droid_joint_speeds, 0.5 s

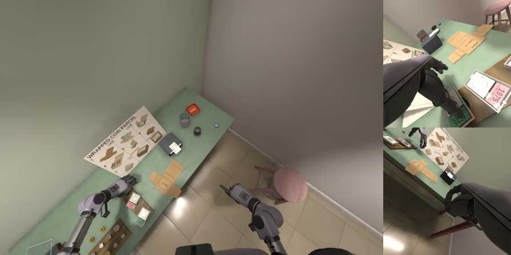R joints -55 14 129 44 -38 -59, 160 -225 1021, 16 4 -99, 70 70 15, 0, tips 33 78 94, 26 110 121, 5 40 64, -11 38 58, -27 36 55. L joints -31 38 95 76 -42 -70, 234 398 927, 0 0 -100, -66 75 0, 96, tips 15 13 123, 26 -106 124, 5 -106 125, -16 -106 122, -40 -102 103. Torso joints 744. Base. Camera 219 -6 1834, 40 -4 -91, -9 -100 0

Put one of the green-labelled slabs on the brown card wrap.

[0.00, 0.00, 0.00, 0.00, 0.00, 0.00, 1.00, 0.000, 0.000, 0.000, 0.000, 0.000, 0.000, 0.000, 0.000, 0.000, 0.000, 0.000, 0.000, 0.000, 0.000, 0.000, -0.11, 0.13, -0.06, 0.16, 0.29, 0.16, 0.00, 0.000, 0.000, 0.000, 0.000, 0.000, 0.000, 0.000, 0.000, 0.000, 0.000, 0.000, 0.000, 0.000, 0.000, 0.000, 0.000, 0.000, 0.000, 0.000]
